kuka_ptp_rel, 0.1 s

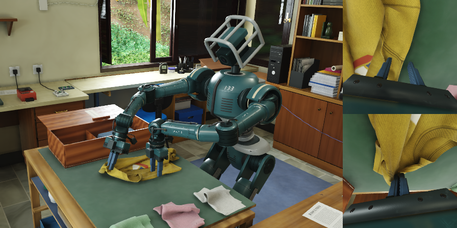R joints 84 15 -95 58 76 -58 28, 668 -74 60, 41 14 -90, -33 94 0, 3. L joints 80 15 -90 79 80 -85 64, 499 32 39, 1 1 -100, 1 100 1, 44. Torso joints 344. Base. Camera 1245 1151 764, -56 -76 -32, -81 58 3

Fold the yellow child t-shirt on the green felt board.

R: GRIP(3.0)
L: PTP_REL {A1 -0.31, A2 -0.15, A3 -0.10, A4 -0.38, A5 -0.24, A6 0.28, A7 -0.19}
